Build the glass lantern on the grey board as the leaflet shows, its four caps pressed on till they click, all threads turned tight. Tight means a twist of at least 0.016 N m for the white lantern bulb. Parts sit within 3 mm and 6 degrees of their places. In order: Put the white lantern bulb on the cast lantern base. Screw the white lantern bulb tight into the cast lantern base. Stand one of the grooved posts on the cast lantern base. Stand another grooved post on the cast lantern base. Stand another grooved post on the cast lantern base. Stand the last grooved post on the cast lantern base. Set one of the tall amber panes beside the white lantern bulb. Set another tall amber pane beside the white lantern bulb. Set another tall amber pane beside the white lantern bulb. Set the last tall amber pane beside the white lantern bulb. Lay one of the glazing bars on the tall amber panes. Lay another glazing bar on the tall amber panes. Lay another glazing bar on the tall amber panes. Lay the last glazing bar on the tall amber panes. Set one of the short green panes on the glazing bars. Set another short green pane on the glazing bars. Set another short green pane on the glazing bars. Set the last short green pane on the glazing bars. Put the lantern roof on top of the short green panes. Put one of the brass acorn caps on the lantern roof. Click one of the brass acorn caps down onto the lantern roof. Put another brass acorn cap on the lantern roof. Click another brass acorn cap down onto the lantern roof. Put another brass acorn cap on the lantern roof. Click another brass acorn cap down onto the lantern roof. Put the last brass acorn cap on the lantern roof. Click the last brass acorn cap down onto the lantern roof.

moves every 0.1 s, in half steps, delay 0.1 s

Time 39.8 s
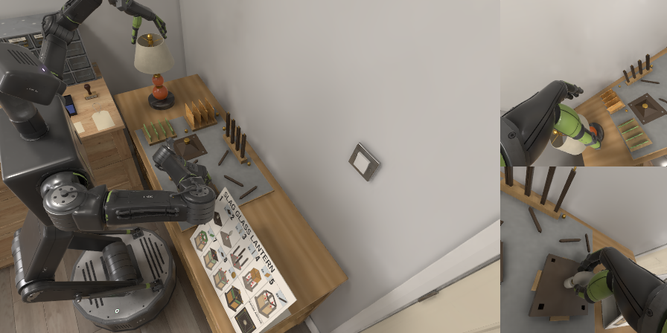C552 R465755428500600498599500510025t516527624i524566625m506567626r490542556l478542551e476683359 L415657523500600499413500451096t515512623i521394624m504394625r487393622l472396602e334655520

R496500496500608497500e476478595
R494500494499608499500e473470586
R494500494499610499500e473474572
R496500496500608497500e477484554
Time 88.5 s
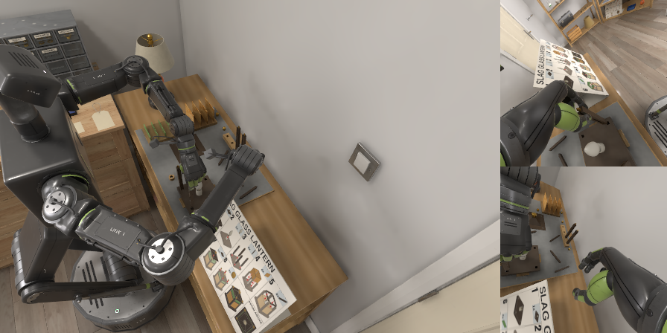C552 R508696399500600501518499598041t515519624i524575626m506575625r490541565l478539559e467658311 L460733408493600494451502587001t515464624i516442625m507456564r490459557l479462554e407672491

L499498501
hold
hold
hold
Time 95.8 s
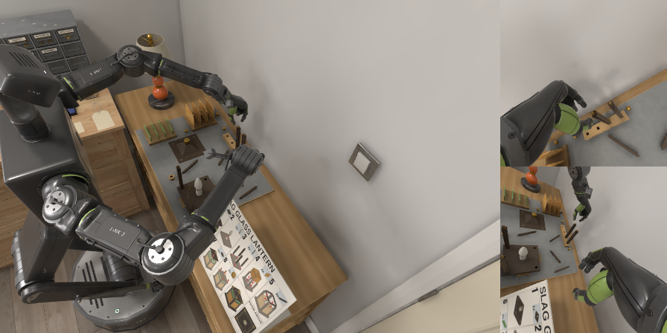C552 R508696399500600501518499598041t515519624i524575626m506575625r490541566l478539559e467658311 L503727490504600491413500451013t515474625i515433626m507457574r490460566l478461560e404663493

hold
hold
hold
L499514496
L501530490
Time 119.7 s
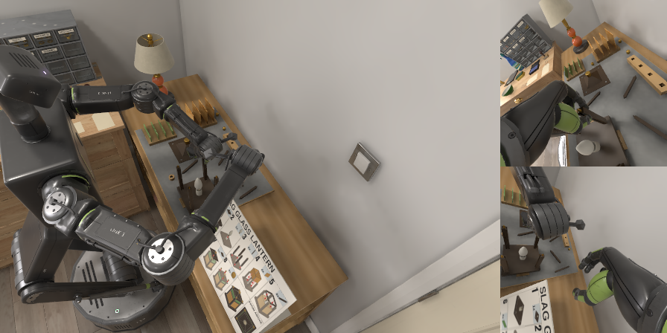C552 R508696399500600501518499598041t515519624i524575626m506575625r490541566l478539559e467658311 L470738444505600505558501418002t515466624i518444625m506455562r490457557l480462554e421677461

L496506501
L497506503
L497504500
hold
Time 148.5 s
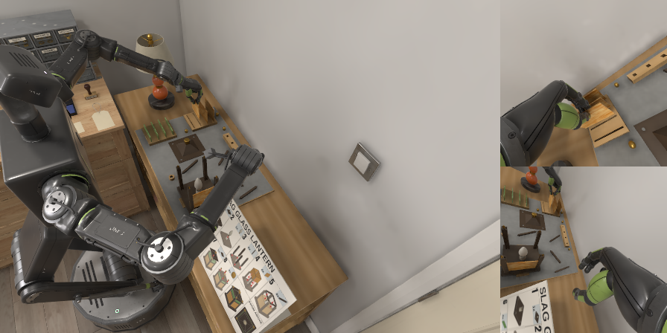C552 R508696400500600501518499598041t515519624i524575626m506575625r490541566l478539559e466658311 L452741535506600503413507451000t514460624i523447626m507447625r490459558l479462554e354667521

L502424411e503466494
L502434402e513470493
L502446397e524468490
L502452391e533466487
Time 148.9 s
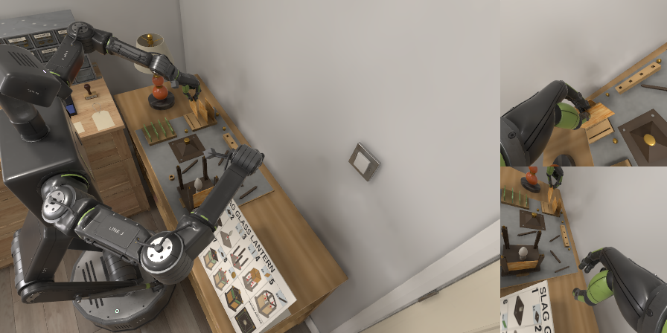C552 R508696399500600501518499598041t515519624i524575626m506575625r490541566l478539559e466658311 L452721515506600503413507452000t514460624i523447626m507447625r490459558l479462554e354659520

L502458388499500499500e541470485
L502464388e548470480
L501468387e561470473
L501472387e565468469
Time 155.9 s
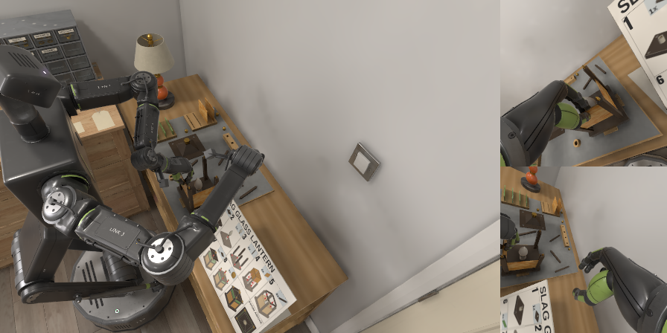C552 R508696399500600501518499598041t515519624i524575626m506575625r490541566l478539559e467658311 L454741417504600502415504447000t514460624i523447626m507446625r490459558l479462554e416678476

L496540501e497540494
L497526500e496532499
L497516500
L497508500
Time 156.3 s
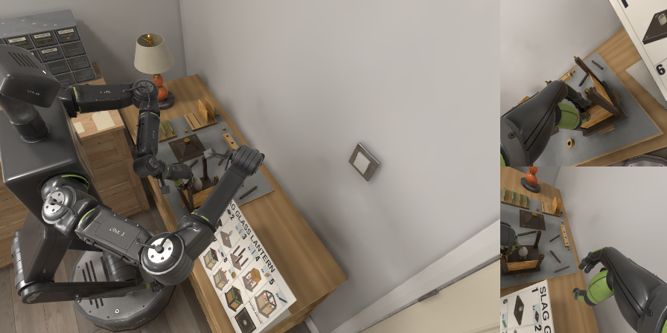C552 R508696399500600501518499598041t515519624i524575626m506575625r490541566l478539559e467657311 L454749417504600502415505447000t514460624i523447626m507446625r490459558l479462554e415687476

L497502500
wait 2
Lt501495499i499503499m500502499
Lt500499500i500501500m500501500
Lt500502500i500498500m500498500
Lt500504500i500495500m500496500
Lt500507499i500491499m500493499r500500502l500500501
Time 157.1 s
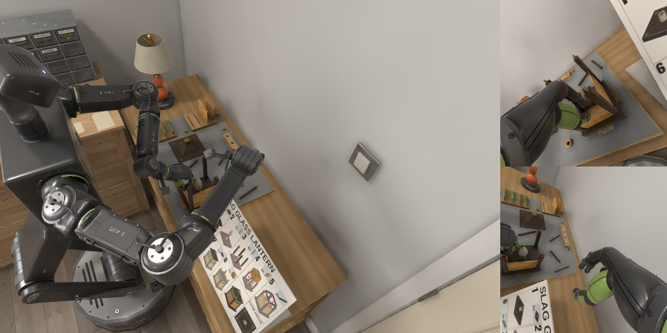C552 R508696399500600501518499598041t515519624i524575626m506575625r490541566l478539559e467657311 L454750417504600502415505447000t514461625i523446626m507446626r490459558l479462554e415688476

Lt501505500m499494500r500500504l500500503
Li501496500
Li501500500m499499500r500500502
Lr500500502l500500502
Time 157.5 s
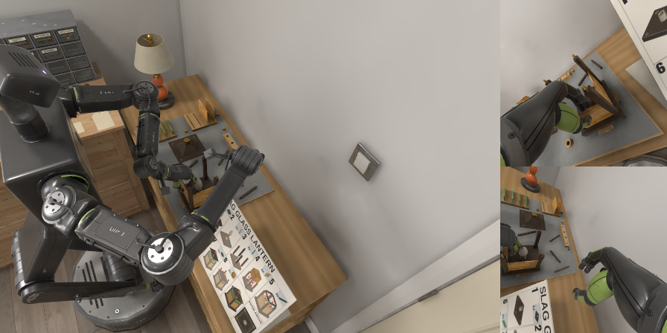C552 R508696399500600501518499598041t515519624i524575626m506575625r490541566l478539559e467657311 L454750417504600502415505447014t515468624i523438625m507439625r490460561l479462557e415688476

Lr500500502
Lr500500502
Lr500500502l500499501
Lr500500502
L499490501r500500502
L499474501
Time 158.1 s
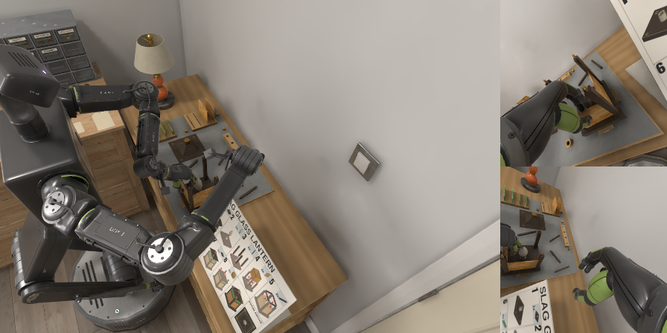C552 R508696399500600501518499598041t515519624i524575626m506575625r490541566l478539559e467657311 L454750417504600502415505447014t515468625i524439625m506439625r490460565l478461559e415688476

L496446501
L496416501
L497408508e500448511
L497424520e494454517
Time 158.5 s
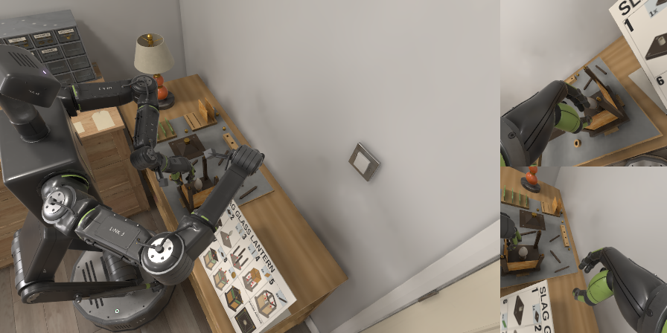C552 R508696399500600501518499598041t515519624i524575626m506575625r490541566l478539559e467657311 L454736417504600502415505447014t515468625i524439625m506439625r490460566l478461559e415682477

L498446544e481464538
L501464581
L501474609
L499484616
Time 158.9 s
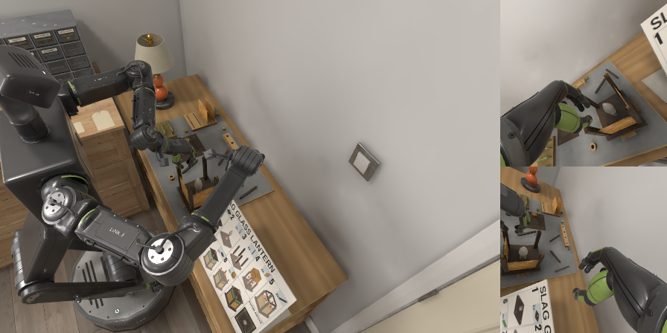C552 R508696399500600501518499598041t515519624i524575626m506575625r490541566l478539559e467657312 L455726427504600503415505447014t515468625i524439625m506439625r490460566l478461559e410674487

L499490616501502499500
L501494615e420490570
L501496615
L499498616500502500500
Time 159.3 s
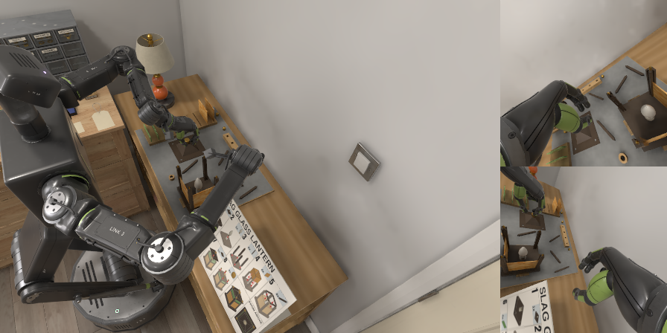C552 R508696399500600501518499598041t515519624i524575626m506575625r490541566l478539559e466658311 L455724456505600503415506448014t515468625i524439625m506439625r490460566l478461559e393672506

L501500617
L501504617e421500539
L501506617e431502529
L501508615e436508524
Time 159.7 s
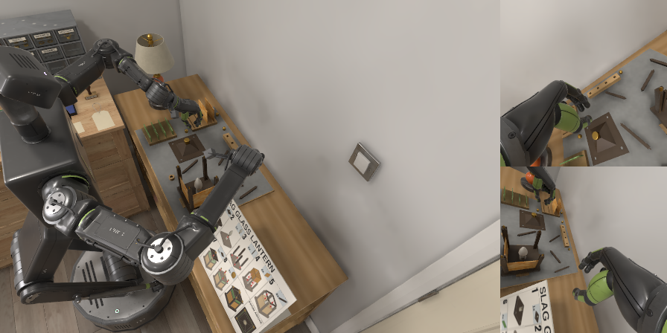C552 R508696399500600501518499598041t515519624i524575626m506575625r490541566l478539559e466658311 L456725479505600503414505449014t515468625i524439625m506439625r490460566l478461559e374672516

L499512616501502499500e443504517
L499516613
L501514615
L499518613499500499500
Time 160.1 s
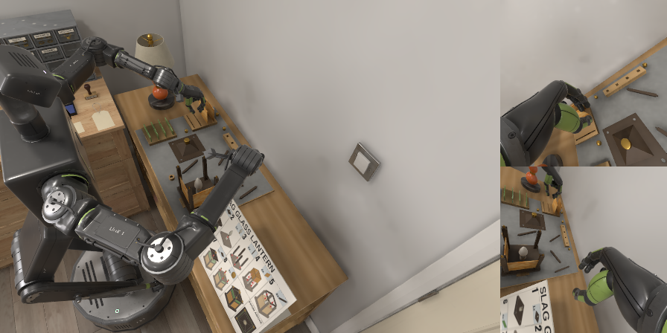C552 R508696399500600501518499598041t515519624i524575626m506575625r490541566l478539559e466658311 L457728508505600503414506450014t515468625i524439625m506439625r490460566l478461559e362674520

L499526613
L501534609501502499500
L501542600501502499500e504514499
L501554589e513518496
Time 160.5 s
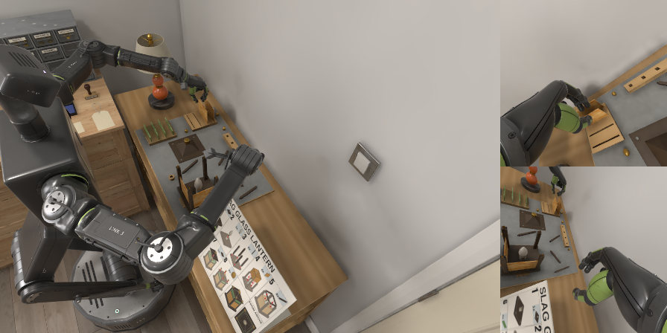C552 R508696399500600501518499598041t515519624i524575626m506575625r490541566l478539559e466658311 L458733530506600502413506451014t515468625i524439625m506439625r490460566l478461559e357677521

L500556565e517522494
L498548533
L500528508
L499512499
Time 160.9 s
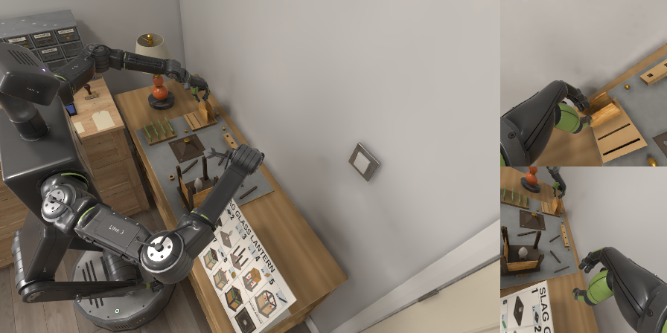C552 R508696400500600501518499598041t515519624i524575626m506575625r490541566l478539559e466657311 L459746545506600502413506451014t515468625i524439625m506439625r490460566l478461559e360681520

hold
hold
hold
hold
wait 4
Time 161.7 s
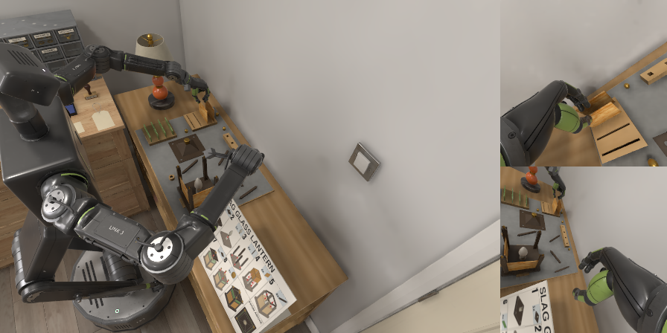C552 R508696399500600501518499598041t515519624i524575626m506575625r490541566l478539559e466657311 L459747545506600502413507451014t515468625i524439625m506439625r490460566l478461559e360682520

L500496497
hold
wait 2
L501504493
L504512487501502499500
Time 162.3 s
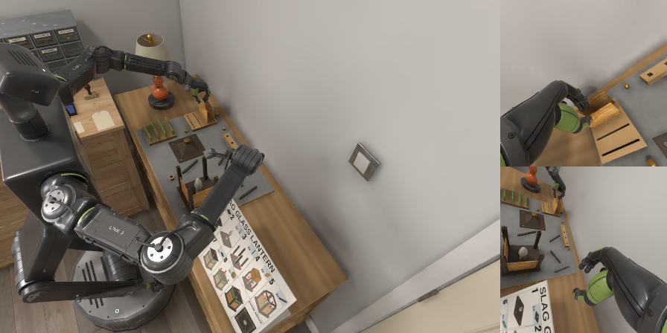C552 R508696399500600501518499598041t515519624i524575626m506575625r490541566l478539559e466657311 L459747545506600503413507451014t515468625i524439625m506439625r490460566l478461559e360682520

L504524484
L504532484
L503528492
L500520497
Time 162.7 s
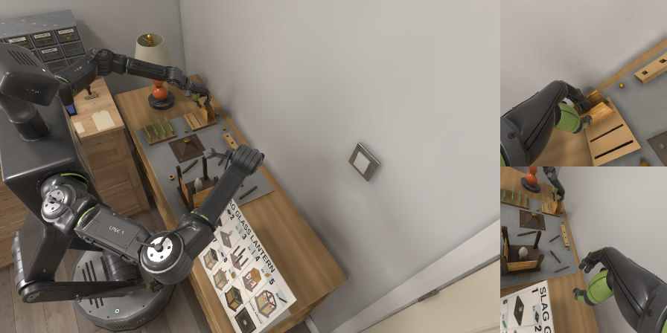C552 R508696399500600501518499598041t515519624i524575626m506575625r490541566l478539559e466657311 L460753542507600503413507452014t515468625i524439625m506439625r490460566l478461559e362684520

L499510499
hold
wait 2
Lt500494500i500505500m500504500
hold
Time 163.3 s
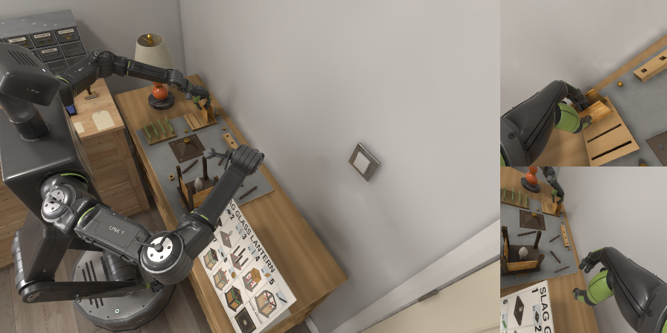C552 R508696399500600501518499598041t515519624i524575626m506575625r490541566l478539559e466657311 L460755542507600503413507452014t515468625i524439625m506439625r490460566l478461559e363686519

Lt500494500i500505500m500504500
Lt500494500i500505500m500505500
Lt500495500i500505500
Lt500497500i500503500m500505500
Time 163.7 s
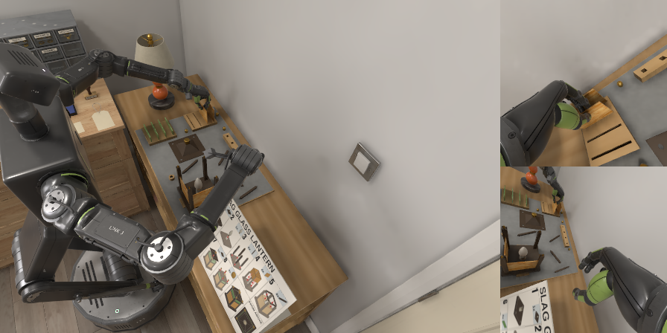C552 R508696399500600501518499598041t515519624i524575626m506575625r490541566l478539559e466657311 L460755542507600503413507452002t515461625i524445626m506444625r490460566l478461559e363686519

Lt500495498i499503499m500501499
Lt501487496i498505498m500503498r500500498l501500499
Lt502480492i498508496m499506496r500500497l501500497
Lt502479492i498510496m499508496
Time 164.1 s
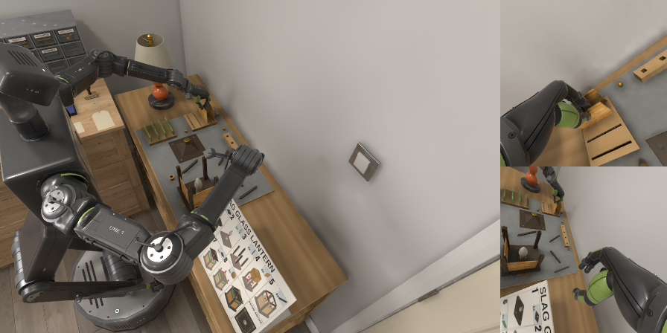C552 R508696399500600501518499598041t515519624i524575626m506575625r490541566l478539559e466657311 L460755542507600503413507452000t515460625i524446626m506445625r490460565l479461559e363686519

Li498511496m499509496r500500497l501500497
Lt502481492r500500497l501499498
Ll501499498
Lr500500497l500500498
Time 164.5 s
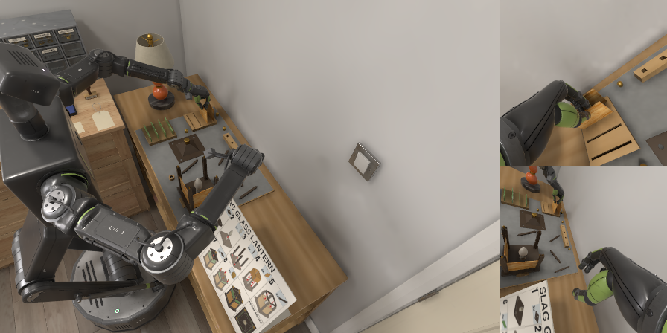C552 R508696399500600501518499598041t515519624i524575626m506575625r490541566l478539559e466657311 L460755542507600503413507452000t515459625i524446626m506446625r490460562l479461555e363686519

hold
Lr500499497l500500498
hold
Li497509496l501501501
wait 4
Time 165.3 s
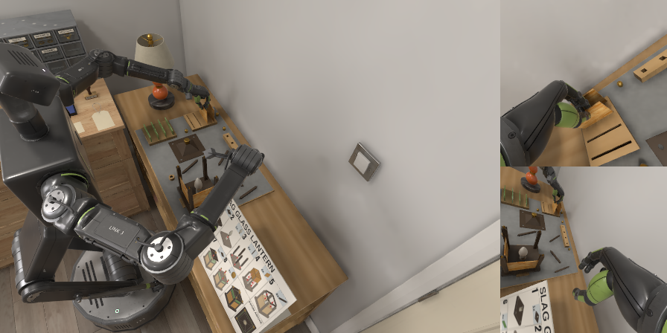C552 R508696399500600501518499598041t515519624i524575626m506575625r490541566l478539559e466657311 L460755542507600503413507452000t515459625i524446626m506446625r491459558l479461554e363686519

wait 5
L497492500
L497488500
L499482499
L499474499
L499454496
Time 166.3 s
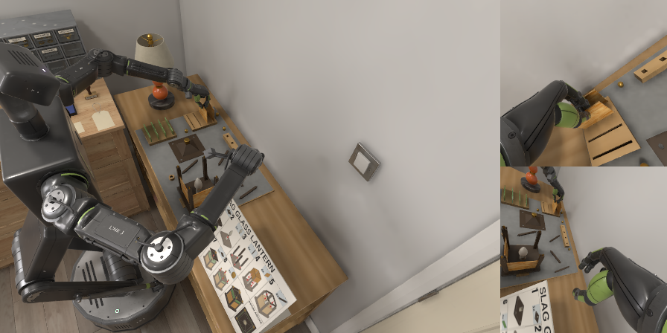C552 R508696400500600501518499598041t515519624i524575626m506575625r490541566l478539559e466657311 L460754542507600503413507452000t515459625i524446626m506446625r491459558l479461554e362685519

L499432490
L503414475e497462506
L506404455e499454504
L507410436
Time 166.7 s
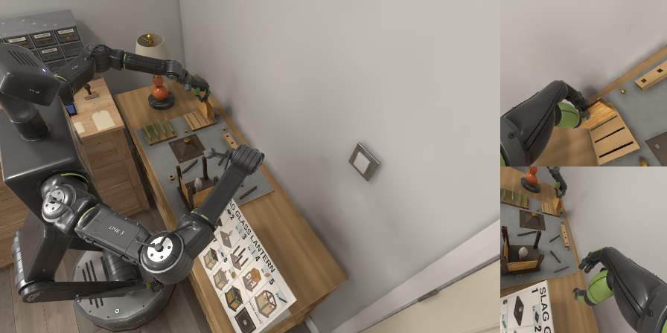C552 R508696400500600501518499598041t515519624i524575626m506575625r490541566l478539559e466658311 L461740539507600503413508452000t515459624i524446626m506446625r491459558l479461554e360679521

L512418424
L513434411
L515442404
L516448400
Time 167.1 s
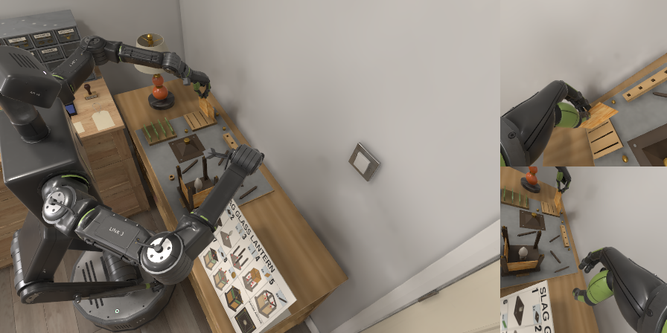C552 R508696399500600501518499598041t515519624i524575626m506575625r490541566l478539559e466658311 L463724526507600503413508452000t515458624i524446626m506446625r491459558l479461554e361672520

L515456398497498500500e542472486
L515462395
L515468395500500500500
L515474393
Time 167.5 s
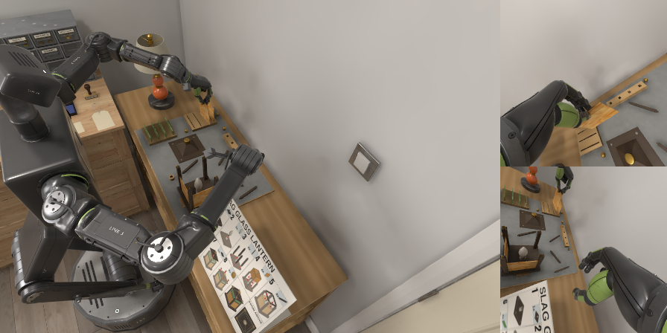C552 R508696399500600501518499598041t515519624i524575626m506575625r490541566l478539559e466657311 L467713500507600502413507451000t515458624i524446626m506446625r491459558l479461554e370667518

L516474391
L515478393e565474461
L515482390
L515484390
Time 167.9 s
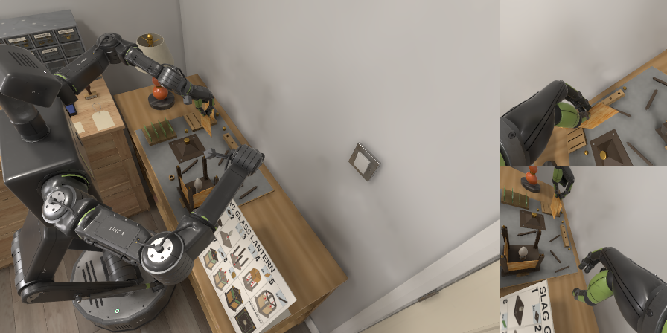C552 R508696399500600501518499598041t515519624i524575626m506575625r490541566l478539559e466658311 L470708477507600503413507451000t515458624i524446626m506446625r491459558l479461554e384662511

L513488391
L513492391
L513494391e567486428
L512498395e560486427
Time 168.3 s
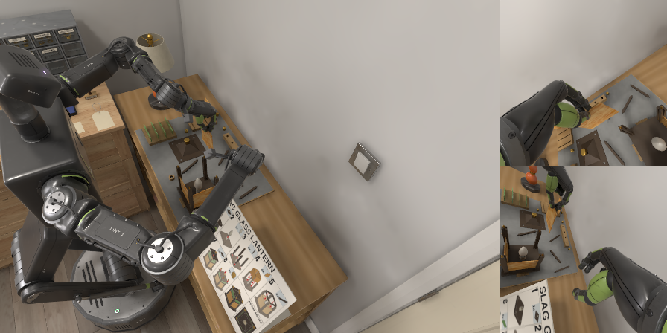C552 R508696399500600501518499598041t515519624i524575626m506575625r490541566l478539559e466658311 L473706455506600503413507451000t515458624i524446626m506446625r491459558l479461554e399660498

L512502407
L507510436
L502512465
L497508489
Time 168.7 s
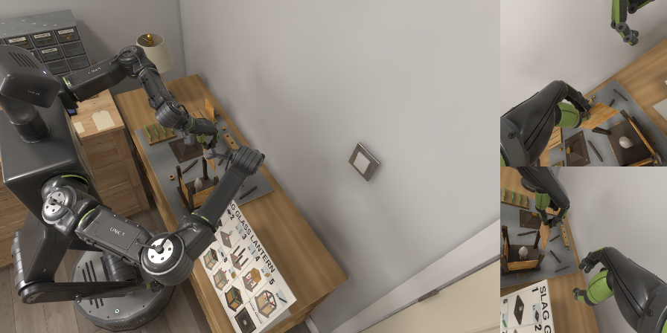C552 R508696399500600501518499598041t515519624i524575626m506575625r490541566l478539559e466657311 L477707432506600503413506451000t515458624i524446626m506446625r491459558l479461554e410658484

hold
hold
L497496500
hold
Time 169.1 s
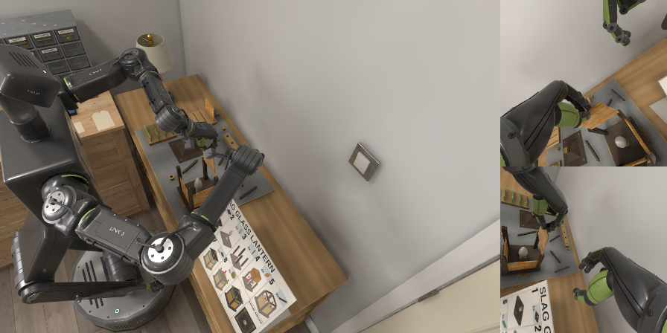C552 R508696399500600501518499598041t515519624i524575626m506575625r490541566l478539559e467657311 L477708431506600503413507451000t515458624i524446626m506446625r491459558l479461554e411659483

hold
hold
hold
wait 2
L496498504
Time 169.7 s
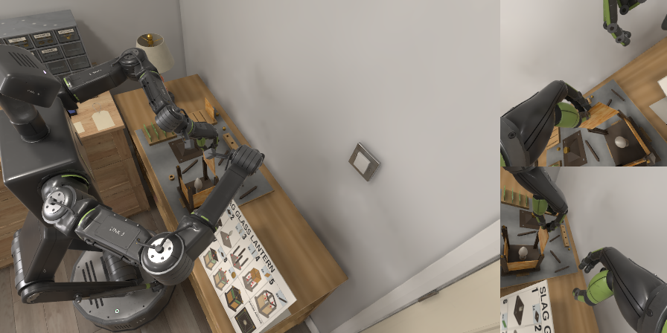C552 R508696399500600501518499598041t515519624i524575626m506575625r490541566l478539559e467657311 L477708430506600503413507451000t515458624i524446626m506446625r491459558l479461554e411659483

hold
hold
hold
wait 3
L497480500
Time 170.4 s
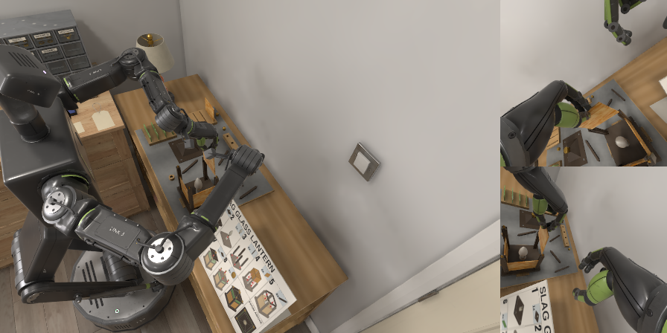C552 R508696399500600501518499598041t515519624i524575626m506575625r490541566l478539559e467657311 L477708431506600503413506451000t515458624i524446626m506446625r491459558l479461554e410659483

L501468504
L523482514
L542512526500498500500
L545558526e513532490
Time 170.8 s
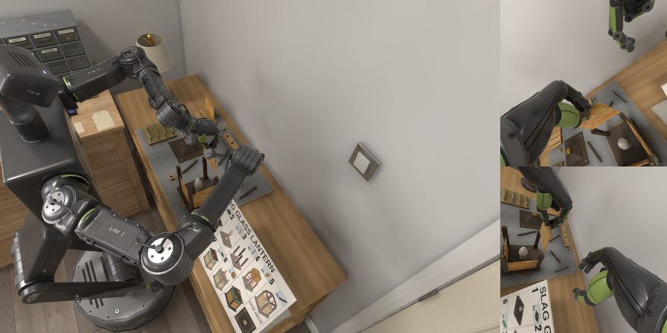C552 R508696399500600501518499598041t515519624i524575626m506575625r490541566l478539559e467657311 L479705432506600503413507451000t515458624i524446626m506446625r491459558l479461554e410658483

L538594521e513550493
L525610514e513564493
L514614509e509566494
Re501502501 L504614504e507564490
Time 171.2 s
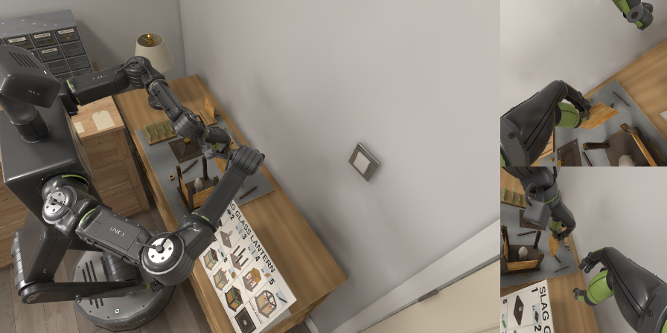C552 R508696399500600501518499598041t515519624i524575626m506575625r490541566l478539559e467658311 L488723437505600502413506450000t515458624i524446626m506446625r491459558l479461554e413668482

L500608503e504562490
L499580499
L497550500
L497520500
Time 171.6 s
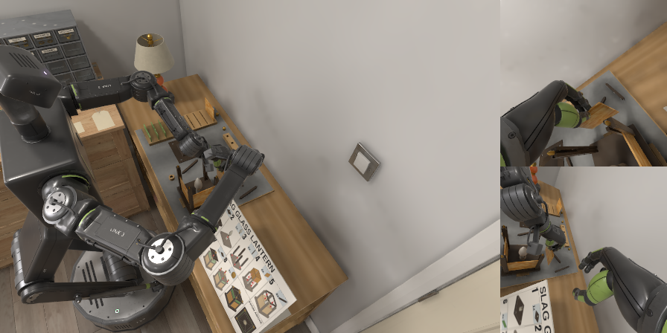C552 R508696399500600501518499598041t515519624i524575626m506575625r490541566l478539559e467658311 L489746437505600502413506450000t515458624i524446626m506446625r491459558l479461554e414681480

L496504501
hold
hold
hold
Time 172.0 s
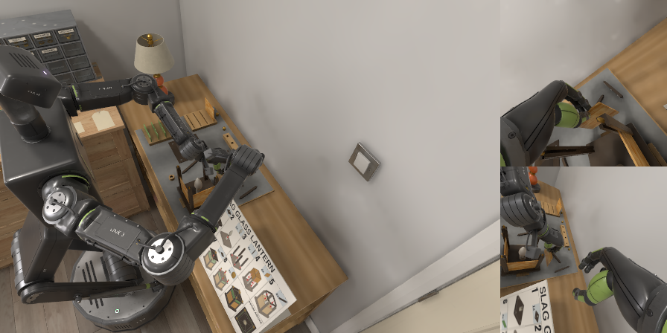C552 R508696399500600501518499598041t515519624i524575626m506575625r490541566l478539559e467658311 L489749437506600502413506450000t515458624i524446626m506446625r491459558l479461554e414683479

L497500500
L499504501
L497508500
L497508500
L497508500
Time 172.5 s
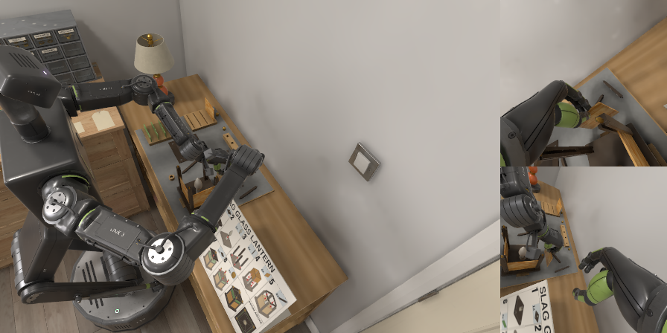C552 R508696399500600501518499598041t515519624i524575626m506575625r490541566l478539559e467658311 L489750437506600502413506450000t515458624i524446626m506446625r491459558l479461554e414684479

L499508501500502500500
L499508501
L496508501
L496508501
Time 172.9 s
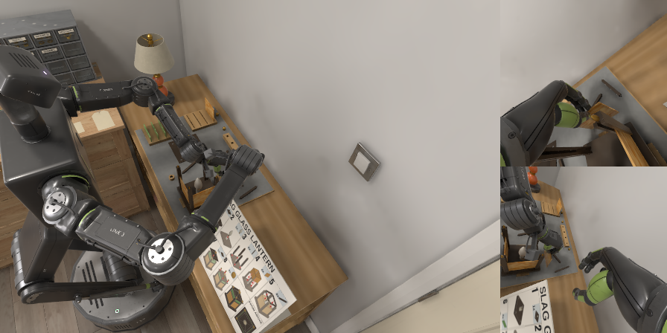C552 R508696399500600501518499598041t515519624i524575626m506575625r490541566l478539559e467658311 L490753437506600502413506451000t515458624i524446626m506446625r491459558l479461554e414685479

L496510501
L499510501
L499512501
L496512501
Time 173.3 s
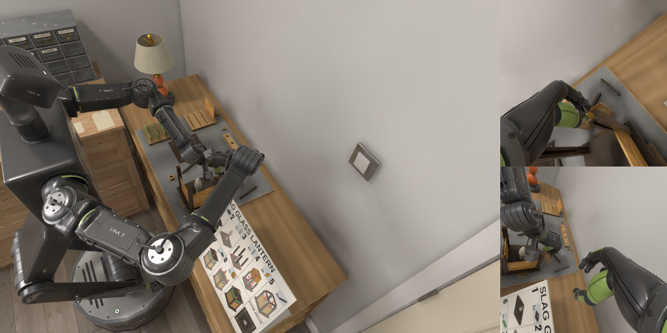C552 R508696399500600501518499598041t515519624i524575626m506575625r490541566l478539559e467658311 L490755437506600502413506451000t515458624i524446626m506446625r491459558l479461554e414686478

L497498500
L496496501
hold
hold
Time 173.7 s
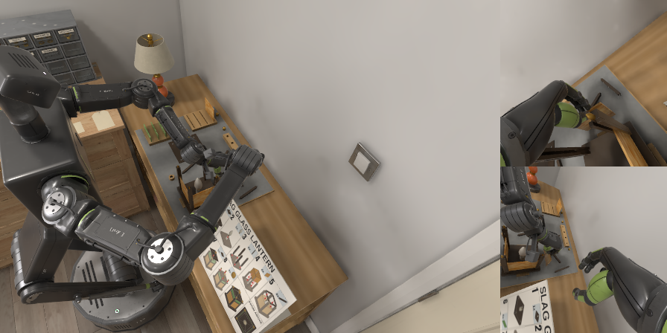C552 R508696399500600501518499598041t515519624i524575626m506575625r490541566l478539559e467658312 L490755437506600502413506451000t515458624i524445626m506446625r491459558l479461554e414687478

hold
hold
Lt502485494i498508497m500507497l500501501
Lt501494498i499503499m500503499l500500501
